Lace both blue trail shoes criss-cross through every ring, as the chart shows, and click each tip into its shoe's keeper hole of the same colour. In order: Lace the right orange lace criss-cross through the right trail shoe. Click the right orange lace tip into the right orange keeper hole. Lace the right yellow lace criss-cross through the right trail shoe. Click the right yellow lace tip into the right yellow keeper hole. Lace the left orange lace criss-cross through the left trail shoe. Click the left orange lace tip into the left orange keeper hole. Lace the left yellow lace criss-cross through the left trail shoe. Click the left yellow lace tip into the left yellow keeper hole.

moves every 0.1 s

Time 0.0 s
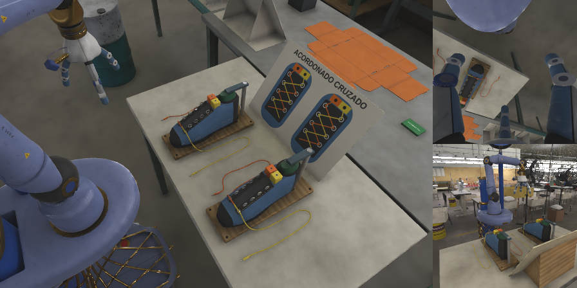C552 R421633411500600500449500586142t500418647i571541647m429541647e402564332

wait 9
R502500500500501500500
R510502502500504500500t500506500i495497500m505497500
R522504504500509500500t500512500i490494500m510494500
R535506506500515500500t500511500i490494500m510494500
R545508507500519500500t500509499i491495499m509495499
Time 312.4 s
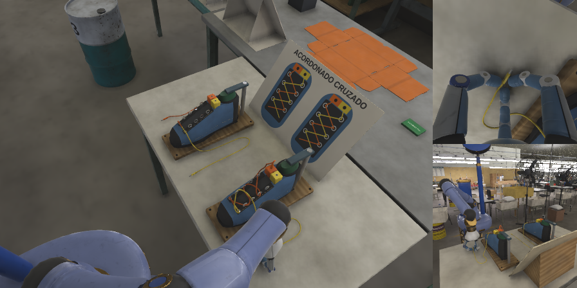C552 R537713319500600500466500594014t500484632i513507632m487507632e489610267

Rt500505500i496498500m504498500
hold
Rt500505500i496498500m504498500
Rt500504500i496498500m504498500
Rt500499500i501500500m504498500
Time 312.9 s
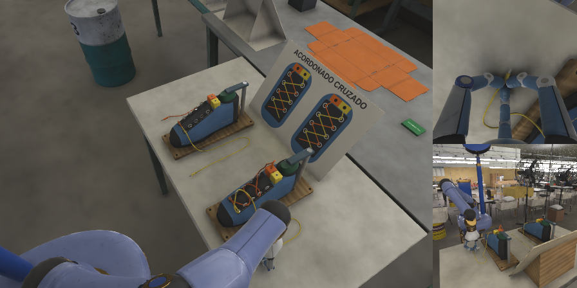C552 R537713319500600500466500594005t500490633i509506633m491505633e489610267

Rm505497500
hold
R499501500m504497500
Rm504497500
Ri499500500m501500500
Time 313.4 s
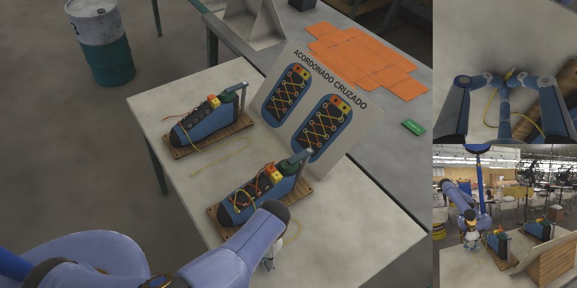C552 R537713319500600500466500594002t500488633i511506632m496502633e489610267

Rt500503498i496498498m503499497
Rt500505497i493497496m505497495
Rt500506496i493496495m507496494
hold
Rt500505497
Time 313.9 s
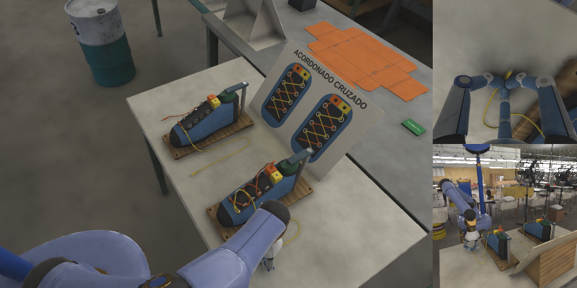C552 R537713319500600500466500594000t500489632i508505631m497502632e489610267

hold
hold
R500494500i495498497m506496496
R500487500t500503498i497498498m504497497
R500480500t500502499i499499499m503498498
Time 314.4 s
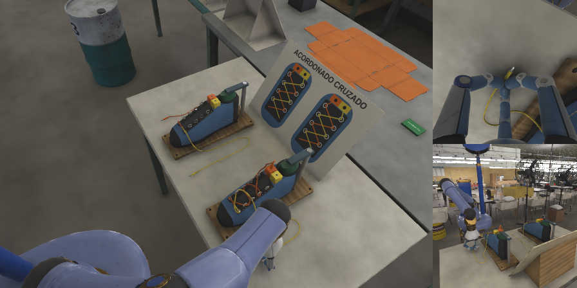C552 R537711319500600500466501594000t500489632i508505631m497502632e488609267

R500478500
R500485500
Ri498499499
hold
hold
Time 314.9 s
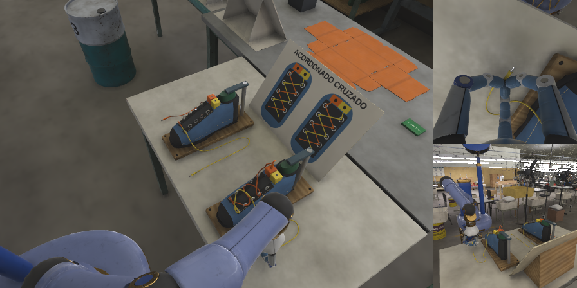C552 R537705319500600500466500594001t500489632i509505632m497502632e486606267

hold
R500490502501507498500
R499478504501514496500
R498465506501522493500
R497457508502528491500
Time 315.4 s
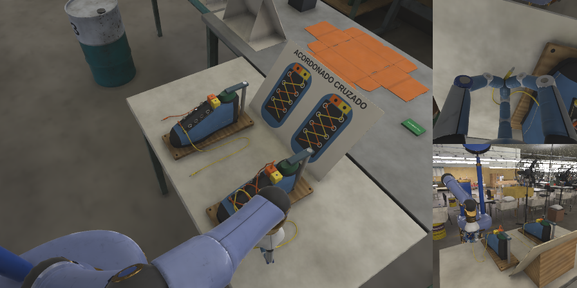C552 R537697321506600500484501599001t500489632i509505632m497502632e480600269

R496454512504532490500e464468513
R494455516506533488500e462470516
R493459521508533486500
R492464525509534485500t500503498i497499498
R491469528511533484500i496498498m504497497
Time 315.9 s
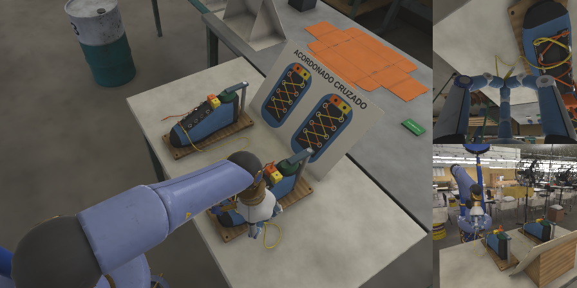C552 R534675330529596501541486590001t500489632i509505632m497502632e459584279

R491472531513532484500
R490473531516531483500
R491474531517530483500
R492477529518528484500
R494485525517524486500
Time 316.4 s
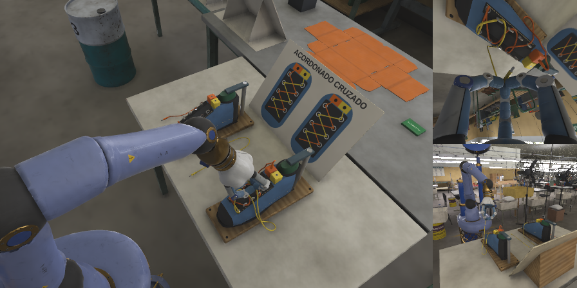C552 R530661346557582502571450549001t500489632i509505632m497502632e442578290

R498501517514517489500
R502518509509510493500
R505529502504505497500
R505533499
R505532498
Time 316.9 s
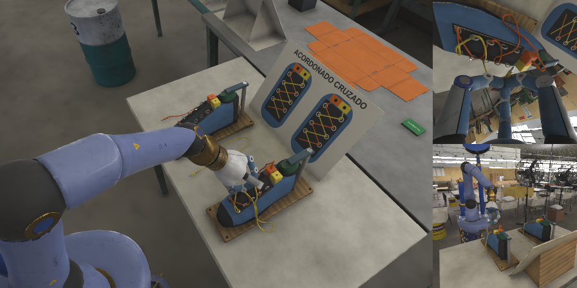C552 R531669350566575502572436528001t500489632i509505632m497502632e448580294

R505527498e520507501
R503516498e513504500
Re504501499
R499500500
hold
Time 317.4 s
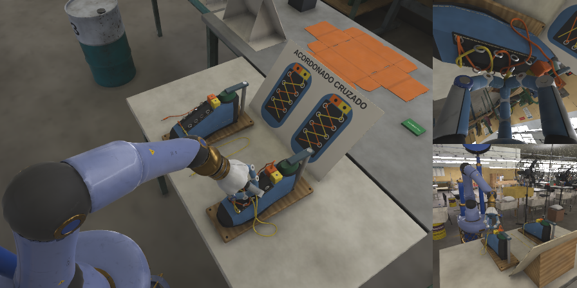C552 R532677350566575502572436528001t500489632i509505632m497502632e454582294

hold
hold
R501501501500499499500
R502504502500499498500
R502505502500499498500
R502505502500499499500
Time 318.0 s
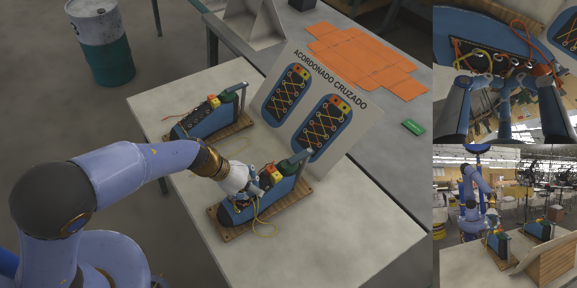C552 R533678351567574503570435529001t500489632i509505632m497502633e455582295

R502504501500499499500
R502503501
R501502502
R500501502
R500501503
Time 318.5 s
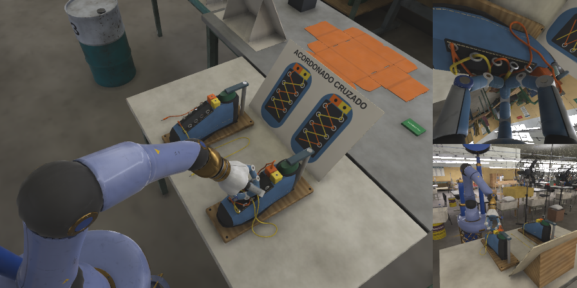C552 R534680351568573503570434529001t500489632i509505632m497502633e456583296

R499501503
R499501504
R498500504
R499500504
R499500504
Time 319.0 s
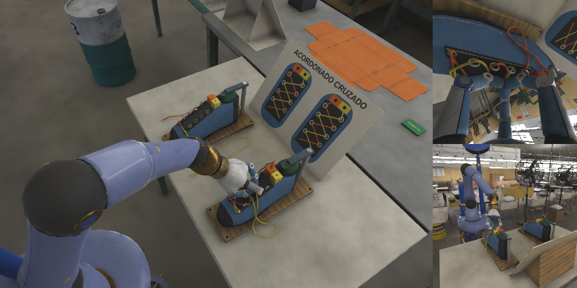C552 R533680353568573503570434529000t500489632i509505632m497502633e457584297

R499500504
R498499505t500502499i498499499m503498498
R498499504
R499499503
R499499503
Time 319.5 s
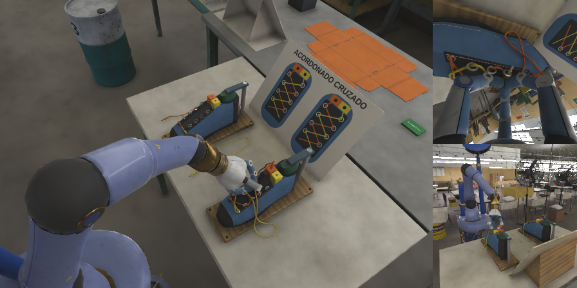C552 R532680356568573503570434529001t500489633i509505632m497502633e458584297

R499499503
hold
R499500501t500503499
Rt500502499i499500499m501499498
Rt500499499i501501499m496502499
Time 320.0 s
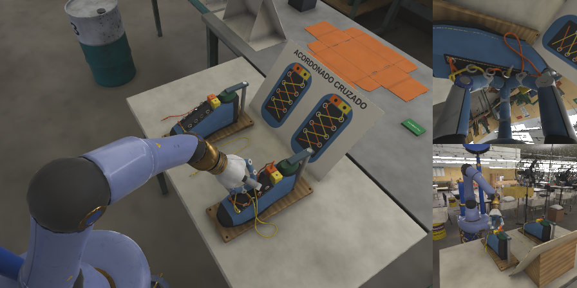C552 R532680356568573503570434529001t500489633i509505632m496503633e458584298

Rt500497500i502502500m493504500
Ri502501500m493504500
Ri502501501
hold
hold
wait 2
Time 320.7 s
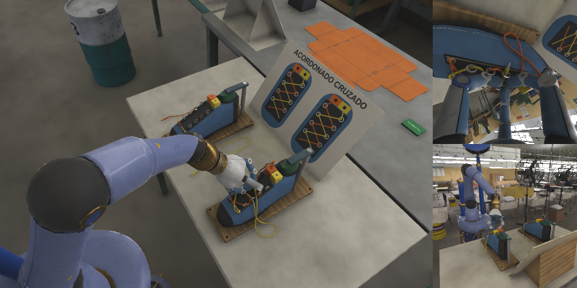C552 R532680356568573503570434529010t500487633i511507633m489507632e458584298

R498493498t500499500i501500500m499501500
R495487497500501500500
R492485501497507499500
R490487506493515498500
R489493515487526495500
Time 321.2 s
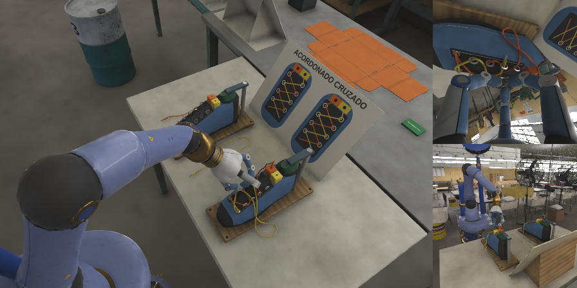C552 R529674356569573494571435525012t500486633i512507633m488508632e456584300

R488498521482534491500
R488504525477536485500
R489507523475532482500
R491508518476525482500
R494507513481517485500e492550557
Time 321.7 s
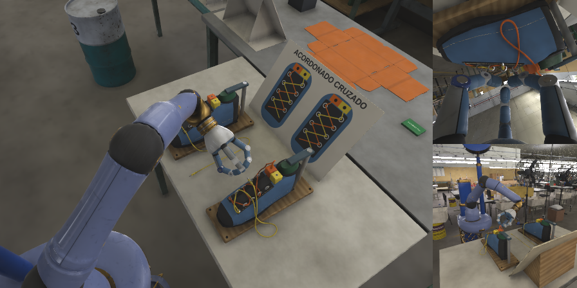C552 R524675365562544435565425511012t500486633i512507633m488508632e469610335

R497504507489509490500e489529534
hold
hold
hold
R505507496e499501502
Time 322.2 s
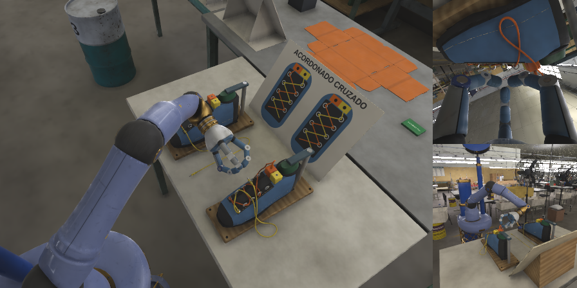C552 R523676366559532426560421514012t500486633i512507633m488508632e466617344

R511513491499500500500e499503503
R512515490
R510512491
R508507491
R507503492
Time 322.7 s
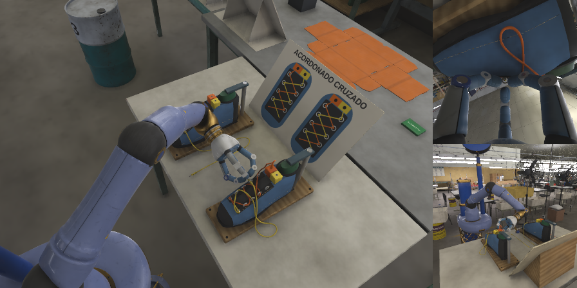C552 R528682362559531426560421515012t500486633i512507633m488508632e467618344

R504501495
hold
R500500499
Rt500503500i498499500m502498500
Rt500505500i496498500m504497500
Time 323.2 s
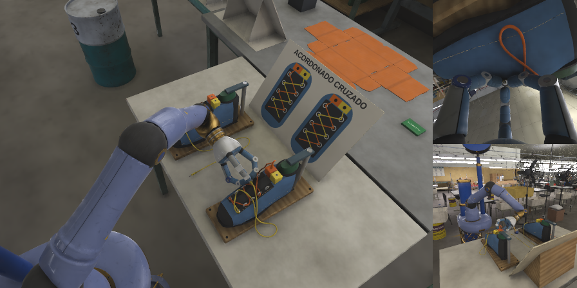C552 R529682360559531426560421515010t500487633i511506632m489507632e468618343

Rt500505500i496498500
Rt500505500i496498500m504498500
Rt500499500i501500500m504498500
Ri501500499m504498500
Rm504497500
